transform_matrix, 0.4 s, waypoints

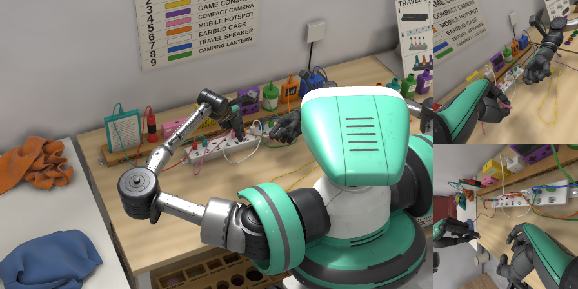R 493 -70 135, -57 82 -1, 56 38 -74, 13, tips 18 27 106, 18 67 108, 7 43 74, -10 40 66, -21 39 60. L 506 44 169, -25 -26 -93, -89 44 11, 0, tips 9 -40 124, 17 -56 126, 7 -45 63, -11 -43 56, -22 -42 51. Base. Camera -657 651 1324, 67 -31 -67, -41 -91 1
right matrix: 0.602 0.557 -0.572 0.493 0.425 0.383 0.820 -0.070 0.676 -0.737 -0.006 0.135; gripper: 0.013; thumb: 0.018 0.027 0.106; index: 0.018 0.067 0.108; middle: 0.007 0.043 0.074; ring: -0.010 0.040 0.066; little: -0.021 0.039 0.060
left matrix: -0.380 -0.892 -0.246 0.506 -0.859 0.439 -0.263 0.044 0.342 0.111 -0.933 0.169; gripper: 0.000; thumb: 0.009 -0.040 0.124; index: 0.017 -0.056 0.126; middle: 0.007 -0.045 0.063; ring: -0.011 -0.043 0.056; little: -0.022 -0.042 0.051
base: 0.000 0.000 0.000

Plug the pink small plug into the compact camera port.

right matrix: 0.609 0.554 -0.568 0.476 0.420 0.382 0.823 -0.039 0.673 -0.740 0.000 0.138; ring: -0.010 0.041 0.066
left matrix: -0.482 -0.811 -0.333 0.466 -0.772 0.573 -0.277 0.020 0.415 0.123 -0.901 0.165; thumb: 0.014 -0.052 0.120; index: 0.018 -0.045 0.123; ring: -0.011 -0.043 0.055
